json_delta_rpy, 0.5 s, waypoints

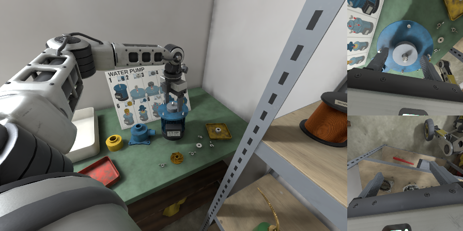R 13 -457 46, 0 0 -100, 0 100 0, 110. L 496 373 175, 0 0 -100, -18 -98 0, 76. Base. Head 39 39. Camera 107 54 519, 60 49 -63, 63 -78 0

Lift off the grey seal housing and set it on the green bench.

{"right": {"position": {"x": -0.1, "y": 0.0, "z": 0.0}}, "left": {"position": {"x": 0.3, "y": 0.0, "z": -9.9}, "rotation": {"roll": 0.0, "pitch": -0.2, "yaw": 0.2}}, "base": {"forward": -0.6, "left": 0.0, "turn_left": 0.0}}
